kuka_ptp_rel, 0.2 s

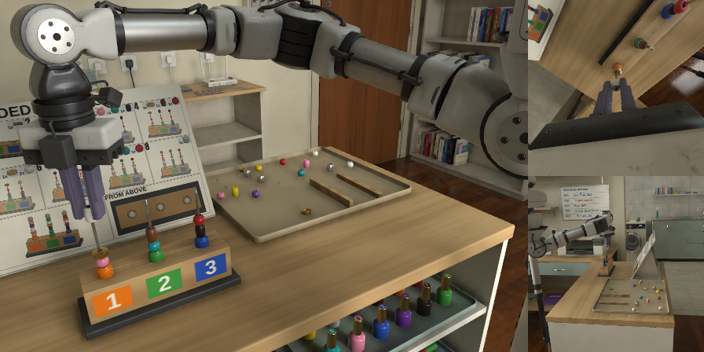R joints -16 105 -89 84 104 -94 135, 535 487 175, 1 -1 -100, -57 -82 0, 15. Torso joints 655. Base. Camera -18 516 426, 81 -44 -39, -49 -87 -3

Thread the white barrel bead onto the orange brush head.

PTP_REL {A1 0.22, A2 -0.76, A3 -2.24, A4 1.28, A5 -0.54, A6 2.55, A7 0.48}
GRIP(9.8)
